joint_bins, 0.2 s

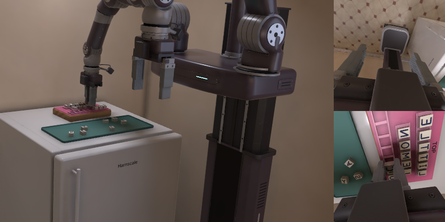R joints 89 63 20 70 0 27 -92, 70 -650 71, 0 0 -100, 6 -100 0, 20. L joints -9 16 12 116 0 36 9, 391 134 321, 0 0 -100, 0 -100 0, 94. Torso joints 892. Base. Camera 1075 960 554, -65 -72 -26, -76 65 8

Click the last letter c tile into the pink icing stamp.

128 131 128 125 128 128 127 0 128 128 128 128 128 128 128 255 128 128 128 128
